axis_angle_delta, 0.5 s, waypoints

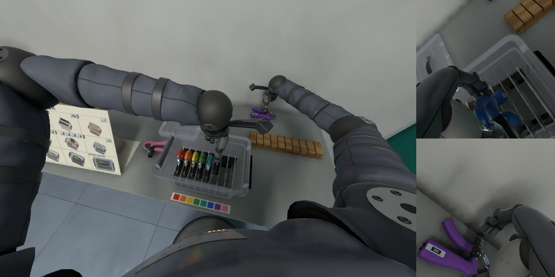R 656 -490 86, -7 -12 -99, 89 -46 0, 65, tips 15 7 124, 24 86 125, 7 87 126, -10 41 66, -22 39 59. L 339 -108 227, -26 12 -96, -86 43 29, 50, tips 16 -14 125, 24 -78 125, 6 -80 126, -10 -43 56, -22 -41 51. Base. Camera 122 -18 621, 57 -14 -81, -24 -97 0

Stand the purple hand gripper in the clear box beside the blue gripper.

right position: 0.5 -0.4 -4.1; rotation: -0.15 -0.69 0.71 0.7; gripper: 7.5; thumb: 0.0 -0.5 0.0; index: 0.0 0.6 0.0; middle: 0.0 0.5 0.0; ring: 0.0 0.0 0.0; little: 0.0 0.0 -0.1
left position: 0.0 0.4 -2.2; rotation: -0.45 -0.86 0.24 2.1; gripper: 3.5; thumb: 0.2 -2.9 -0.6; index: -0.2 1.4 -0.2; middle: 0.1 1.7 -0.5; ring: 0.0 0.0 0.0; little: 0.0 0.0 0.0
base: 0.0 0.0 0.0
